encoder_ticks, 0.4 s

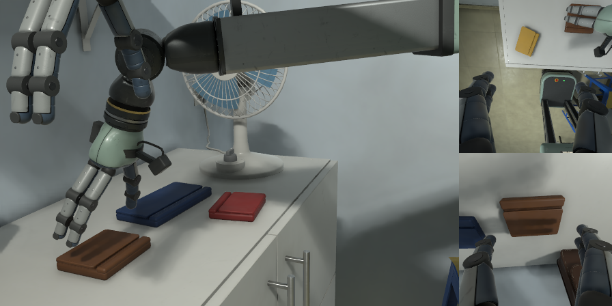R joints -29 86 265 -8 -67 -59, 728 176 872, 34 4 -94, -2 100 4, 126, tips 0 -75 146, 12 74 147, -12 74 147. L joints 19 107 157 0 -107 71, 573 349 1075, 0 0 -100, 0 -100 0, 126, tips 0 75 145, 12 -74 147, -12 -74 147. Torso joints 643. Camera 284 690 1122, 40 -88 -24, -91 -41 -3
1713,3024,265,1954,1282,1375,126,0,-75,146,12,74,147,-12,74,147,2262,3264,157,2048,832,2857,126,0,75,145,12,-74,147,-12,-74,147,643

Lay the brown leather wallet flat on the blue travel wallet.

1713,3010,266,1951,1295,1383,126,0,-75,146,12,74,147,-12,74,147,2262,3264,157,2048,832,2857,126,0,75,145,12,-74,147,-12,-74,147,643
